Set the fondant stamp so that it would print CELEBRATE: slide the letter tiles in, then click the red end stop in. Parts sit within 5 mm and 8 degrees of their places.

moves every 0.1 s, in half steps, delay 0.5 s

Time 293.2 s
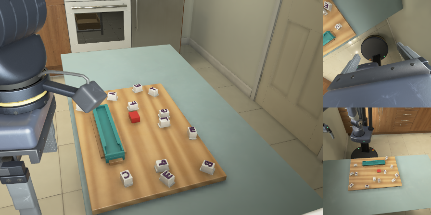C534 R459578317500600500514500401110e382499344

hold
B501501504
B505503513
B510506526
B514509539
B518512551
R499500502 B521514560
B523516566
B524518572
B525518575
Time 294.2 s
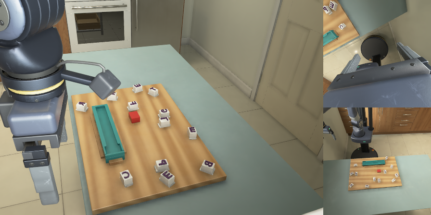C534 R465578328500600500521500402110e385499349

B525518574
B524517571
B523515565
B520513558
B516511547
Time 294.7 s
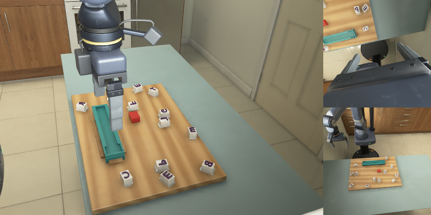C534 R476578370500600500546500411110e394499370

B513509536
B509506524
B504502510
hold
hold
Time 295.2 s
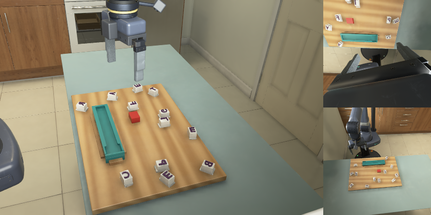C534 R478579410500600500565500424110e398499390

hold
hold
R508510502500502500460
R521524506500506500460
R539544511500514500460
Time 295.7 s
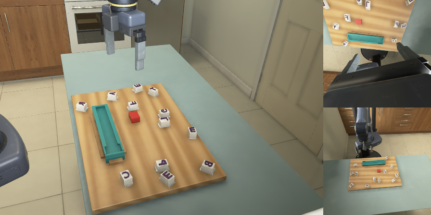C534 R477578417500600500568500427110e398499394

R556562515501520498460
R569576521501522498460
R573582522500524500463
R577586523500526500500
R577588523501526498500
R577588521501526498500
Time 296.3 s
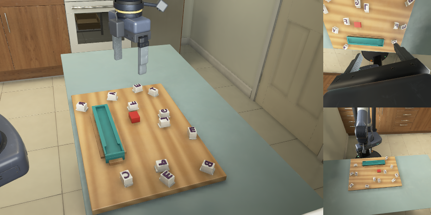C534 R483586419500600500562500422086e408502397

R577586521501526498500
R575586521501526498500
R575584523501524498500
R571578522502524499500
R562568517502522499500
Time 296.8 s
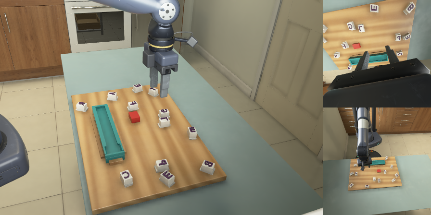C534 R504609425500600499543500410044e433516405

R542548512501514498500
R525528507501508498500
R512510503501504498500
hold
hold
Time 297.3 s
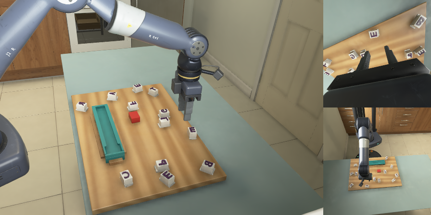C534 R524632431499600500520500402044e453538410

hold
hold
hold
R498496499
hold
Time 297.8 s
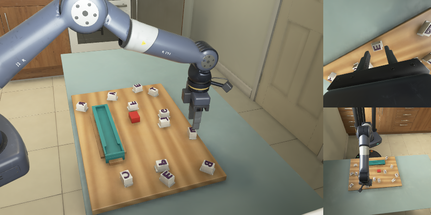C534 R529638433500600500515500401044e455544411

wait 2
R496506499500502500500
R496516499
R496530499500502500500
R499540498
R499536498
R498520499500502500478
R498510499
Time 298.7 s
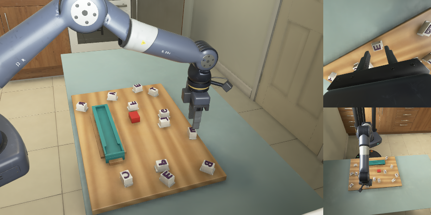C534 R529639433500600500514500401044e456544412

hold
hold
R498494499
R498474499
R496452499501498498500
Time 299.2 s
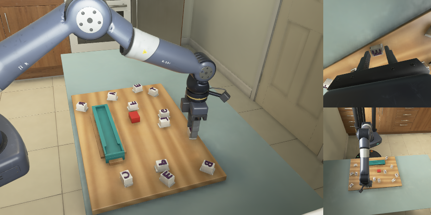C534 R529647433500600500512500401035e458548412

R486440492501488498500
R471440486500476500500
R447456475499456502500
R420476466499436502500
R404490457500422500500
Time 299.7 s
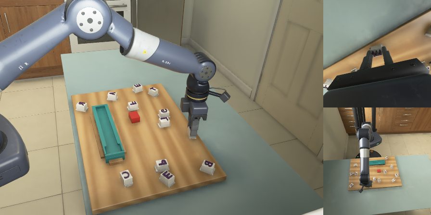C534 R529644433500600500513500401031e456545412

R395496452500414500500
R393500450498410499500
R392500449498408499500
R391500451499410502500
R391500451499410502500
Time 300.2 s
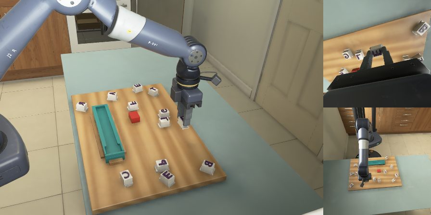C534 R515633426500600500551500414031e444527407

R401502454499416502500
R414504460498426501500
R437504472498448499500
R463504484500470500500
R484502491499484502500
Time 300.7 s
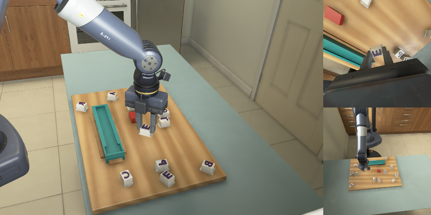C534 R486633413501600501598500482031e427511399

hold
R500498500500500500500
hold
hold
hold
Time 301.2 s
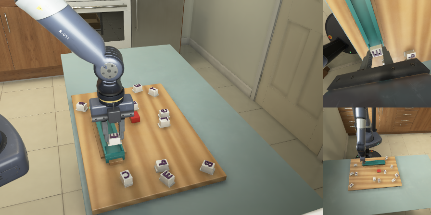C534 R468634405500600500595500533031e419507396

hold
hold
R500502500
hold
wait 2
R500512500
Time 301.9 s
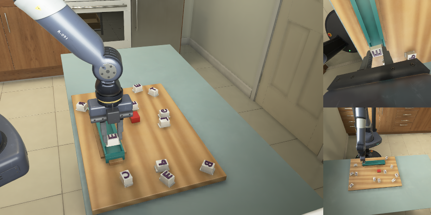C534 R468634405500600500594500533031e419507396

R500526500
R500532500
R500530500
R500526500
R498518501
R497510503
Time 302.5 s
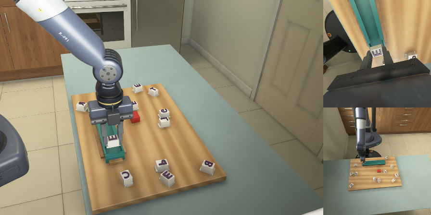C534 R468637405500600500594500533031e422508397

R495508509
R493508517
R490506522
R489506526
R489506526
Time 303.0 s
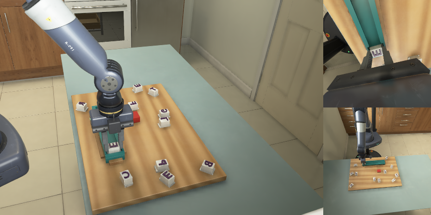C534 R468642405500600500594500533031e426511398

R492504521
R494504513
R496504507
hold
hold
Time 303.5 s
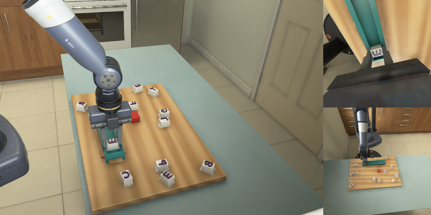C534 R466642411500600500594500533031e425510401

hold
R500500500
hold
hold
hold
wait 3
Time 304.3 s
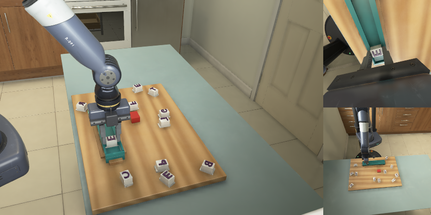C534 R465642413500600500594500533031e425510402

hold
R500500500500500500513
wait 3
R498496499
R498490499
R499482502
R505476512500504500500
R510474530500510500500
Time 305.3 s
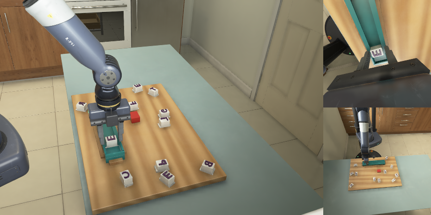C534 R465643413500600500594500533044e425510402

R518480555500520500500
R528490578500528500500
R534496594502532501500
R536498603502536501500
R537500606500538500500
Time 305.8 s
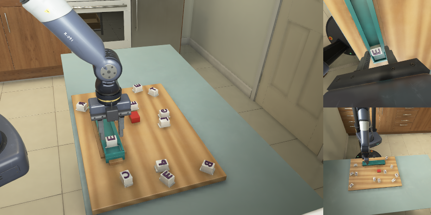C534 R466638416500600500595500530044e422509402

R537500606500538500500
R536500603502538499500
R536500603502538499500
R537498606502538501500
R537498606502538501500
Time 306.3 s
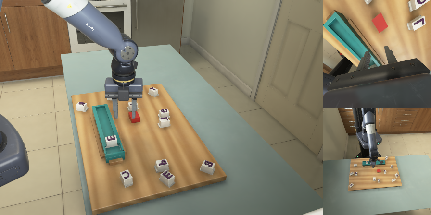C534 R476636442500600499600500499044e426515415

R537500606501540498500
R536504601501538498500
R532506594502534501500
R528506578502530501500
R520504555502520499500
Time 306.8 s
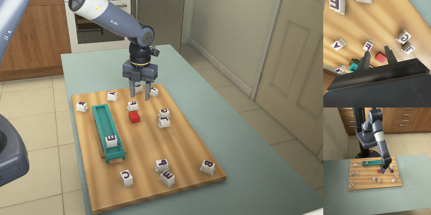C534 R486636471500600500593500463044e432527430

R514502533501512498500
R505500514
hold
R501498498
hold
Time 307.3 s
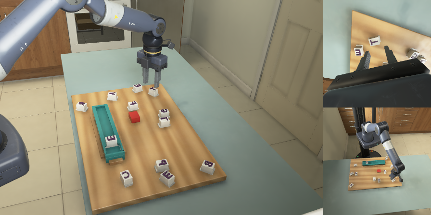C534 R494638495500600500578500437044e438544443

hold
hold
hold
hold
R499496498
hold
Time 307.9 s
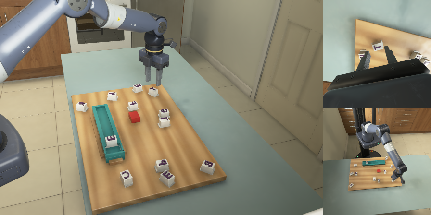C534 R495638497500600500576500436044e438546444

hold
R499500498
R501506496502502501500
R501516496
R501530496
R501540498
R501534498
R501520498500502500478
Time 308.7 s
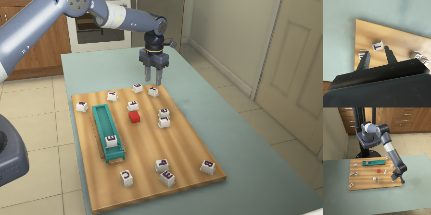C534 R495639497500600500576500435044e438546444

R499510498
hold
hold
hold
hold
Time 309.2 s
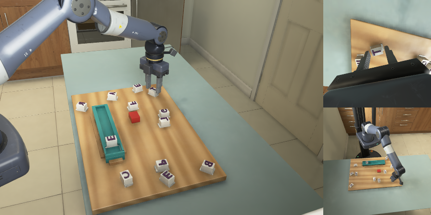C534 R496647496500600500576500434042e440550445

R500494500
R500474500
R499452496
R494440484500508500500
R490442468500520500500
R483456441500538500500
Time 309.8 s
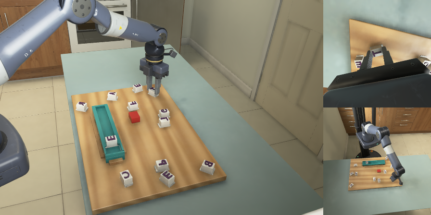C534 R496647496500600500575500434031e440550445

R474476414500554500500
R468490396500566500500
R465496387500572500500
R465498385500574500500
R465498385499574502500
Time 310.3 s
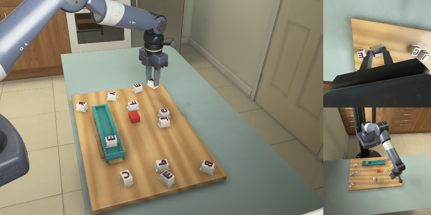C534 R493634489500600500564500423031e436538439

R463500384499576502500
R464498382500576500500
R463498384500576500500
R464500382498576499500
R464500382498576501500
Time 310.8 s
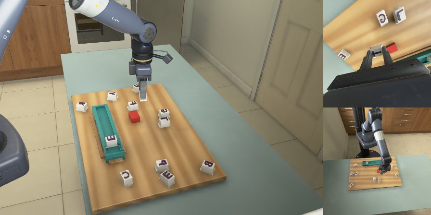C534 R484633459500600501501501400031e430520423

R465502387499574502500
R467506393500568500500
R472508405498560499500
R479506432498544499500
R488502459498526499500
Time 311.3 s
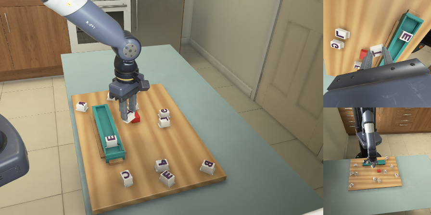C534 R475633427501600500434501425031e423510406

R495502482498512499500
hold
R500500500499500502500
hold
hold
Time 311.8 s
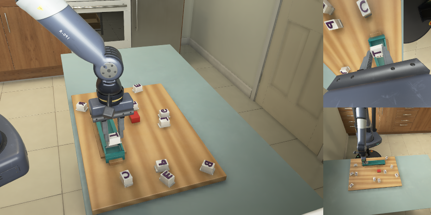C534 R468635405501600500406501465031e419507396

hold
hold
hold
R499500502
hold
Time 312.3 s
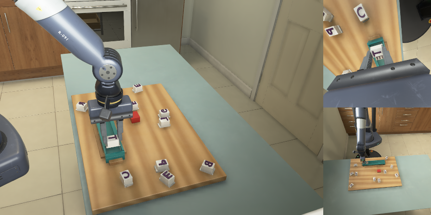C534 R468635405500600499406500467031e420507396

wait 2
R499510502502500499500
R500520506
R499526504
R499528502500498500500
R498526499
R500518500
R497510503
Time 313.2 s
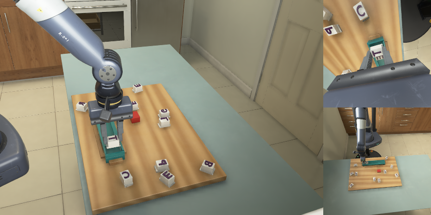C534 R468637406501600500406501467031e422508397

R498504508
R494504515
R492504523
R489502526
R489502524
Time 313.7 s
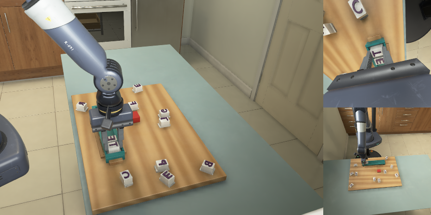C534 R468642406500600500406500466031e426511398

R493502519
R496502513
R498502508
hold
hold
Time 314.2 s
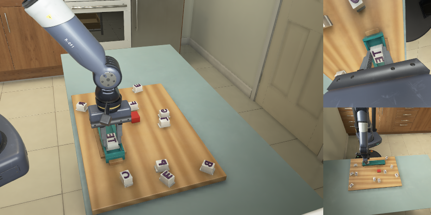C534 R466642411500600500406500466031e425510401

R500500500500500500500
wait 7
R500500500500500500513
hold
hold
hold
hold
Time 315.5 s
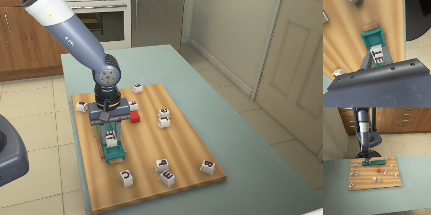C534 R465642413500600500406500466031e425510402

R498492499
R498484499
R498478508502502501500
R497474520502504501500
R495478542500506500500
R490488566500510500500
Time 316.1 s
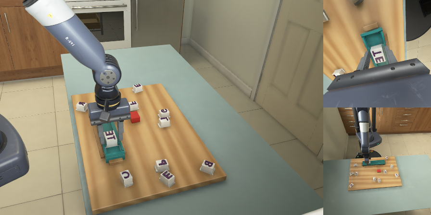C534 R465642413500600500406500466044e424510402

R489496586500514500500
R487498600500516500500
R486498604500516500500
R486498604502516501500
R486500604502516501500
